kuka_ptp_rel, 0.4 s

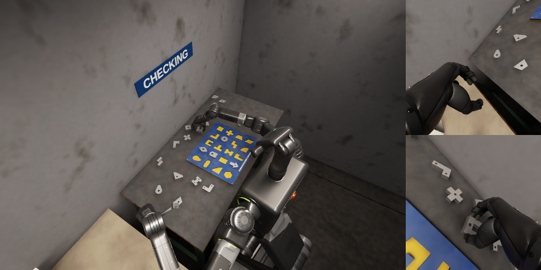R joints 61 34 -52 67 59 -60 0, 641 -234 894, 0 0 -100, 92 39 0, 40, tips 15 18 125, 24 73 125, 6 73 126, -10 40 61, -21 40 55. L joints 115 105 -95 126 88 -72 13, 332 419 1067, 0 0 -100, -98 18 0, 44, tips 15 -17 124, 24 -76 125, 7 -76 125, -10 -40 66, -21 -39 59. Torso joints 313. Base. Camera -86 518 2050, 44 -48 -76, -75 -66 -3

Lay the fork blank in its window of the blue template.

R: PTP_REL {A1 -2.39, A2 -0.51, A3 -0.81, A4 14.52, A5 -21.98, A6 -17.20, A7 41.21}
R: GRIP(25.1)
R: SET_thumb({thumb_x -1.4, thumb_y -10.5, thumb_z 4.2})
R: SET_index({index_x 1.2, index_y 6.1, index_z 1.8})
R: SET_middle({middle_x 0.1, middle_y 5.1, middle_z 2.5})
R: SET_ring({ring_x 0.2, ring_y 1.4, ring_z -2.6})
R: SET_little({little_x -0.9, little_y 0.1, little_z -2.5})
L: GRIP(43.4)
